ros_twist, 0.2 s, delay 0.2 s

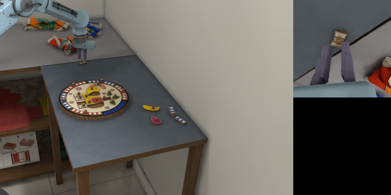R 637 337 44, 0 -1 -100, -87 50 0, 18. Base. Camera 292 -1278 831, 35 77 -53, 92 -38 6

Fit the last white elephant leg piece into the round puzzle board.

twist: {linear: {x: -0.001, y: 0.001, z: -0.026}, angular: {x: 0.00, y: 0.00, z: 0.00}}
gripper: {position: 0.018}
cmd_vel: {linear: {x: 0.000, y: 0.000}, angular: {z: 0.00}}
